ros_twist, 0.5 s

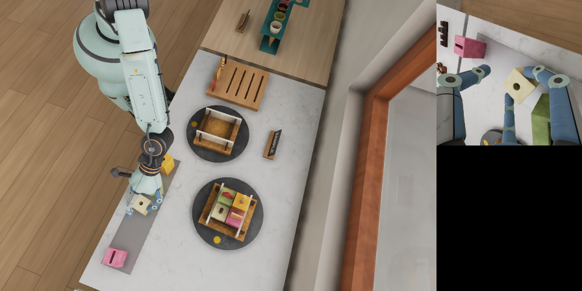R 318 -589 884, -10 -61 -79, 14 78 -62, 58, tips 0 -42 147, 30 17 148, -30 18 148. Base. Camera 556 -676 1734, -8 40 -91, 94 34 7

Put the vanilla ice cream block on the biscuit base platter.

twist: {linear: {x: 0.000, y: 0.000, z: 0.000}, angular: {x: 0.00, y: 0.00, z: 0.00}}
gripper: {position: 0.040}
thumb: {thumb_x: 0.000, thumb_y: 0.000, thumb_z: 0.000}
index: {index_x: -0.010, index_y: -0.004, index_z: -0.001}
middle: {middle_x: 0.011, middle_y: -0.005, middle_z: 0.000}
cmd_vel: {linear: {x: 0.000, y: 0.000}, angular: {z: 0.000}}
